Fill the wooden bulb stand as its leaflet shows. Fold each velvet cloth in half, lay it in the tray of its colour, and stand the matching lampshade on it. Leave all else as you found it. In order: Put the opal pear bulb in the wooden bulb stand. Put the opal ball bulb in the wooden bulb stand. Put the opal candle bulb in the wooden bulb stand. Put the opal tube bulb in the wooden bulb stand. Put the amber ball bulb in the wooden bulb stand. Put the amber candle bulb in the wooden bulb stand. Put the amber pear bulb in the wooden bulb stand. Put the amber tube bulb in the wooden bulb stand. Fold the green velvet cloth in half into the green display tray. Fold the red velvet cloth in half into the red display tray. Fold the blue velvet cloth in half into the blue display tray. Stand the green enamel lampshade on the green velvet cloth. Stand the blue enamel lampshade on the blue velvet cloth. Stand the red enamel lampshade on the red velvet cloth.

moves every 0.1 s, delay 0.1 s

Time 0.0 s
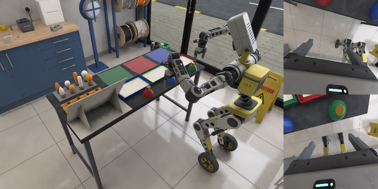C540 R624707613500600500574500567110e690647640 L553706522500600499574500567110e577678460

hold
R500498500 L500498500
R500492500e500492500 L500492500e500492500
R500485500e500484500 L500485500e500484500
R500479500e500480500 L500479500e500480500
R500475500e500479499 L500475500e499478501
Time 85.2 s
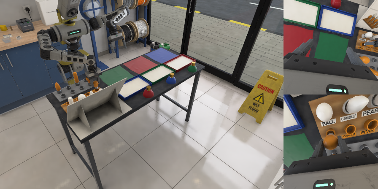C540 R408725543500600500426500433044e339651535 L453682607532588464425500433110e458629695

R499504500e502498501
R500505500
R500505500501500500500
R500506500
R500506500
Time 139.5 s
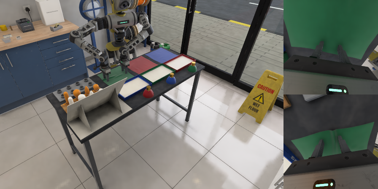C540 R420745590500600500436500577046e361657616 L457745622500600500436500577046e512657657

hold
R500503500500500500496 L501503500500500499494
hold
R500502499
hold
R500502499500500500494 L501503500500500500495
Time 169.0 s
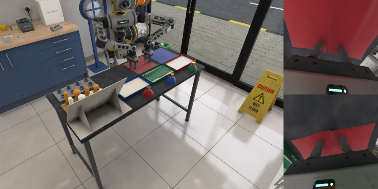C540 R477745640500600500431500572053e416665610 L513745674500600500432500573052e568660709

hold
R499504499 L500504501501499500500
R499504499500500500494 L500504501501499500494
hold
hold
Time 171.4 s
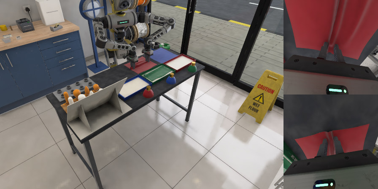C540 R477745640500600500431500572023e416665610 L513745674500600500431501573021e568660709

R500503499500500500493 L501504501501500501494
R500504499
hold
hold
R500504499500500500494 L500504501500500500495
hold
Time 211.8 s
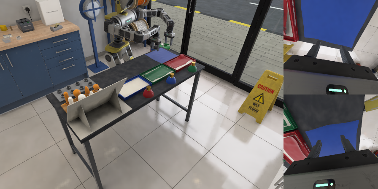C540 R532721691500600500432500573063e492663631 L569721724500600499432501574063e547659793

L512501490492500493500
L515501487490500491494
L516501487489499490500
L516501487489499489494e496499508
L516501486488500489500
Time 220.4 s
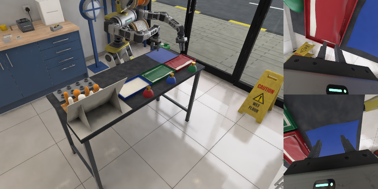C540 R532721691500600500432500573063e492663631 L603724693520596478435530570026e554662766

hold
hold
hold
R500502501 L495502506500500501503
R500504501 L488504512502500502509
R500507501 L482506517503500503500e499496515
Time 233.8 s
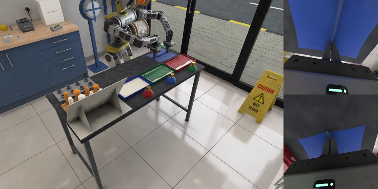C540 R532744692500600500433500574003e490675635 L569745725499600500433500574005e547665790

R500473499 L500472499
R500471499 L500471499500500500500
R500471499 L500472499
R500471499 L500471499
R500471499 L500471499
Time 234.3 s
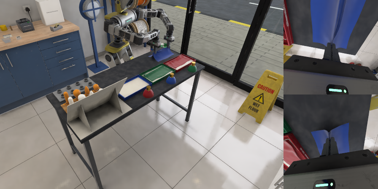C540 R532729691500600500433500574003e491668632 L570729725500600500433500574003e547660792

R500471499 L500472499
R500472499 L500472499
R500473496499500500500 L499472497500499500500
R500474492499499499500 L498474494499498499500
R500481484498497498500 L496481487498497497500e503491495
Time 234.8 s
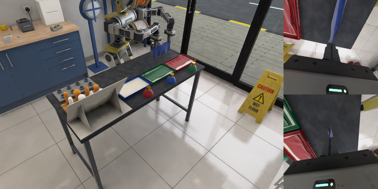C540 R532713690501600499433501574003e492660630 L569713724500600500432500574003e547656793

R500489476496495497500 L494489480497496496500
R500495471496495496500 L494495477496495496500
R500498470496495495500 L493498477495494496500
R501499470496494495500 L492499477495494496500
R501499470495494496500 L493499477496494495500
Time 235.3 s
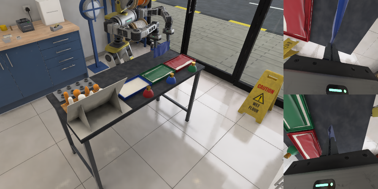C540 R532708676509599493427511567003e487655621 L566709713508599493426510567003e549653788

R500499470495494496500 L493499476496494495500
R500499471496494496500 L493499477495495496500
R500499474497495496500 L494499480496495496500
R500499479497496496500 L495499484497496497500
R500499484497497497500 L496499488498497497500
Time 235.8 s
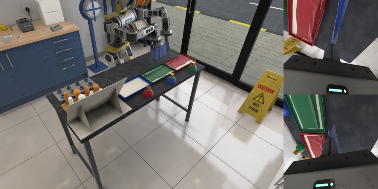C540 R533708660518598487422522558003e479653611 L562708700517598488421521557003e552654780

R501499489498498498500 L497499491498498498500
R500500494 L499500495499499499500
R500500498
hold
hold
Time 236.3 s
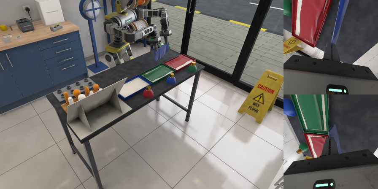C540 R533707656520597486421525556003e476652608 L561708697520597486420524555003e553655777

hold
hold
hold
hold
hold
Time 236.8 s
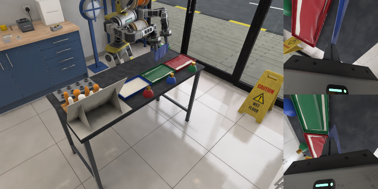C540 R533707656520597486421525556003e476652608 L561708697520597486420524555003e553655777

hold
hold
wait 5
B500500497
B500500488
B500500475
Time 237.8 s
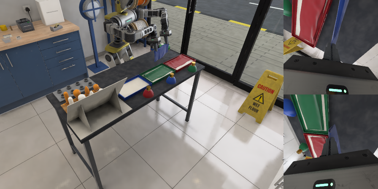C540 R532707655520597485421525556003e476652608 L561708696520597486420524556003e553655777

R500500499 L499500499 B500500462
B500500450
R499500499 B500500441
R499500499 L500500499 B500500435
B500500430
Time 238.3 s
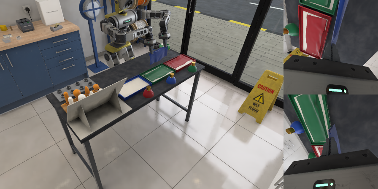C540 R520707640517597482433525570003e458652604 L555708675517597483432524569003e561655758

B500500427
B500500427
B500500430
B500500436
B500500443
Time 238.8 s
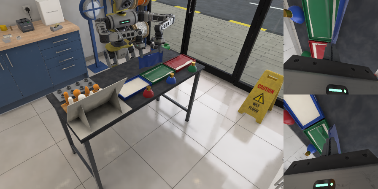C540 R495707621512597478454525585003e426652604 L540708645511597479453524585003e568655724

B500500452
B500500463
L500500501 B500500475
R501500501 L501500501 B500500488
hold
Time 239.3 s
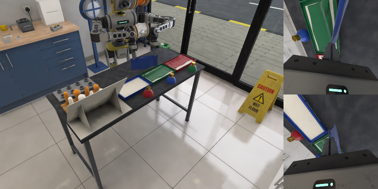C540 R481708615509597477467525591003e407652608 L528708632508597477466524591003e567655703

R501500500 L501500501
hold
hold
hold
hold
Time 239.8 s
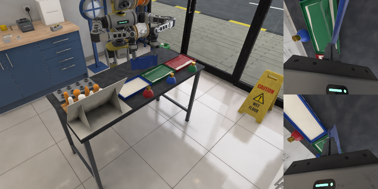C540 R481708615508597477467525591003e407652608 L528708632508597477466524591003e567655703

hold
hold
hold
R499500493499499500500 L498500495499499499500
R498501486498498499500 L497500489498498499500
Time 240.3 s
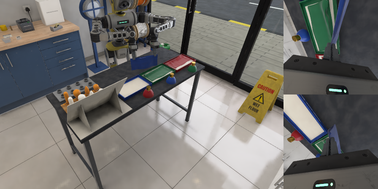C540 R481707614508597476467525591003e407652608 L528708632508597477466525591003e567655703

R497501479498498498500 L495501483498498499500
R497501475497497498500 L494501479497497498500
R497501473496496498500 L493501478496496498500
R496501472496496498500 L493501478496497498500
R496501473497496498500 L493501478496497498500
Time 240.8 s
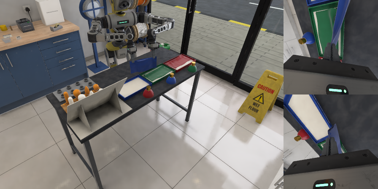C540 R480708601513595472463531587003e402653608 L525708622513595472462530587003e564655694

R497501472497497498500 L493501478496496498500
R497501473496497498500 L494501478497496497500
R496501473496496498500 L494501478497497497500
R497501472497496498500 L493500477496497498500
R497500473497496497500 L493500478496496498500
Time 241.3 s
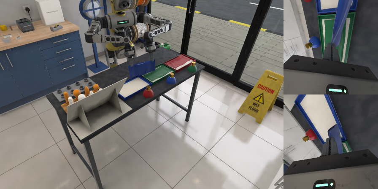C540 R478709586519593467458538582003e396654608 L521709609519593468458537582003e557656684

R497500473496496497500 L493501478496496498500
R497501473496497498500 L493501478496497498500
R497501472496497498500 L494500478496497498500
R496500472496496498500 L494500478496496498500
R496500473497496498500 L493501479496496498500e484498486
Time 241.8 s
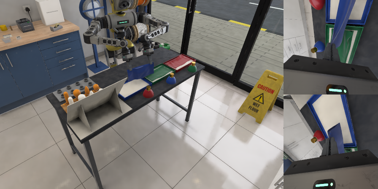C540 R476709571525589463454545576003e393655608 L518709597525590463453545576003e549657675

R497501473497496498500 L493501479497497498500
R497501473496497498500 L494500478496497498500
R497501474496497498500 L494500478496497497500
R497501473496496498500 L493501478496496497500
R497500473496496497500 L493501478496496498500
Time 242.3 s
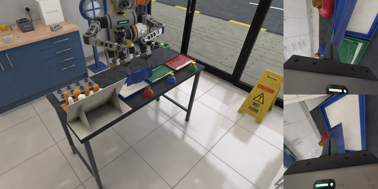C540 R474710555531586459450551570003e392657608 L514709584532586459450552570003e539657667

R497500473497496497500 L493501479497497498500
R497501473497496498500 L494500479497497498500
R497501473496497498500 L493500478496496498500
R496500474496497498500 L493501478496496498500
R497500477497497498500 L494501481497497498500
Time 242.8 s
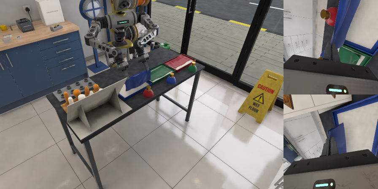C540 R473710540538582456448558563003e395659608 L511710572538582457447558563003e526658660

R497501480497497499500 L495500485497498498500
R498500485497498499500 L497499489497498499500
R499500490 L498499492498499499500
R500500495 L498500495
R500500498
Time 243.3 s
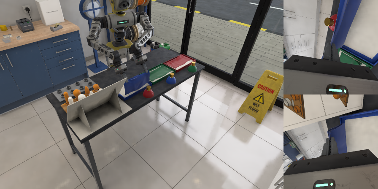C540 R472710532541579455447561559003e399661608 L509710565541579455447561559003e514659657

R500500500500499500500
hold
hold
hold
hold
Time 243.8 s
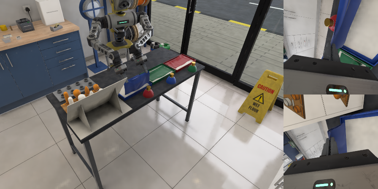C540 R472710532541579455446561558003e399661608 L508710565541579455447561559003e513660657

hold
hold
hold
hold
hold
hold
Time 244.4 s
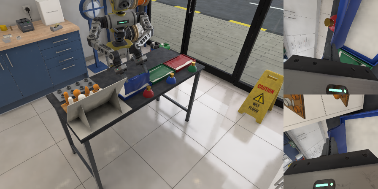C540 R472710532541579455446561558003e399661608 L508710565541579455447561559003e513660657

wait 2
R500503500 L500504500500499500500
R500507500 L500508500
R499512501 L499512501
R498514502 L498513503499500500500
R496513505499500499500 L496513505
R494510507498500498500 L494511507499500499500
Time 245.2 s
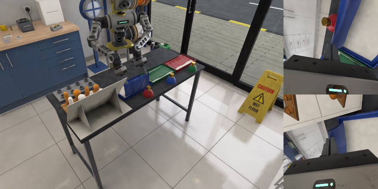C540 R471715532541579455446561558003e399663609 L508715566542579455447562558003e513662657

R492510508 L493510509
R492510509499500499500 L493510509499500499500
R493510509499500499500 L493510508498499499500
R492510508499500499500 L492510508498499499500e502502501
R492510508499500498500 L492510509499500499500
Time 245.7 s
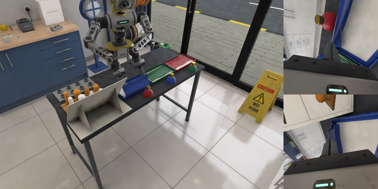C540 R467721536543577453448564557003e390666609 L504721570543577453447564556003e516665658

R492510509498500498500 L493510509499500498500
R492510508 L493511508
R493510508499500499500 L492511508499500499500
R493510508499500499500 L492510508498500499500
R492511508498500499500 L493510508498500499500
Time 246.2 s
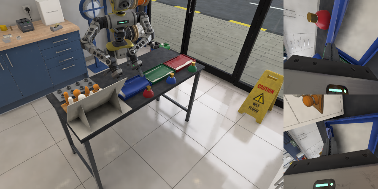C540 R463726541545574451450567555003e383669611 L500727575545575451449566555003e516668658

R493510508 L493510508499500498500
R493510508499500498500 L493510508499500498500
R493511509499500498500 L492510508
R492510508499500499500 L492511509499500499500
R493510509 L492510509
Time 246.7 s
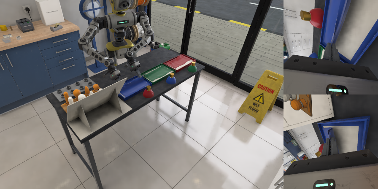C540 R459732546547572449452570553003e376672613 L496732579547572449451569553003e515671659

R492509508499500500500e492501503 L492509509
R493508508 L493508508
R494506507 L494507506
R495506505 L495505505
R497504503 L497504504
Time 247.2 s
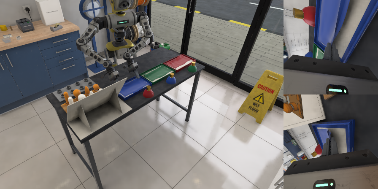C540 R455737550547571448452570552003e372673615 L492737584548571449451570552003e514674660

R498502502 L499502502
hold
hold
hold
R500500500500500500515 L500500500499500500515
R500499500 L500499500
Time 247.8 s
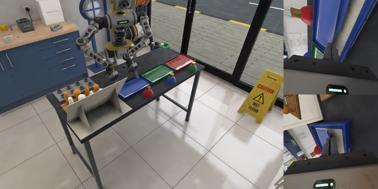C540 R454738551547571448452570552003e371673616 L491738585548571449451570552003e514675660

hold
hold
hold
R495493506 L494493506
R489486512501500500506 L488485512501501500506
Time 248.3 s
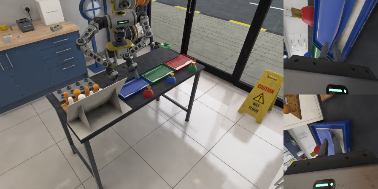C540 R454737551547571448452570552018e371673616 L491737585548571448451570552018e514675660

R484477518504500503500 L484477517504501503500e507484497
R482472521507500506513 L484473521508500506507
R484471520510503505500 L493471524510502506500
R488473517511507503515 L506474524511505504500
R496480510509510498500 L524484520510508500500
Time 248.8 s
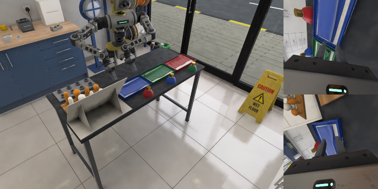C540 R445724561541580455450561562033e361665618 L484724596540580455449560561031e520667660

R503489502506512494500 L537493515508510496505
R505494499505513493500 L542497513506510494500
R506494499504513493505 L543498513506510494500
R506493499504513493500 L543498512506510494500
R506494498504513492500 L542499512505510494504e530488521
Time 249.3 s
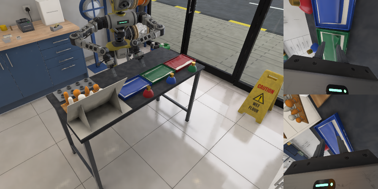C540 R446718562539580455473557577038e360663618 L505720605539583459466554577036e539662668

R506494498504513492500 L542499512505510494500e529487523
R505494499504514493504 L542497512506510494500e528488525
R505494499504514493500e505500497 L542497512506511494500e525490527
R506493498504513492500e504498498 L542498512505511494504e525491528
R506493498504513492500 L542498512505510495500
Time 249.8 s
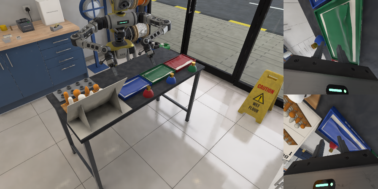C540 R449714561538578451503552585042e362664617 L529719611540582460489548587044e555656681

R505495499504513493504 L542499512506510495500
R505495499504513493500 L542497512505510494500
R505494499504513493503 L542498513505510494505
R506494499504513493500 L542498512505510494500
R506494498504513492500 L543497512506510494500
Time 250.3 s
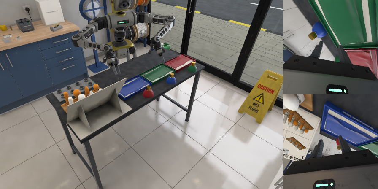C540 R452711561536577448531543585049e365665616 L552718619541582460512539591049e565652698

R505494498504513492500 L543498512506510494500e509493525
R504494499505513493504 L542498512505510494504e508492526
R505494499505513493500 L542498512505511494500
R505494498504513493500 L542497512506511494500
R505494498504513493500 L542497513506510494500
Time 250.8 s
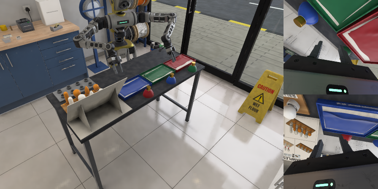C540 R455707560534577446557529577053e368667615 L576717625542582461534526590053e570649712

R505495499504513493504 L542498513505510494504
R505494499504513492500 L542498512505510494500
R506494499505513492500 L542498512506510495503
R505495499505513493500 L542497512506510494500
R505494499504513493504e508498497 L541497512505510494500e501497508
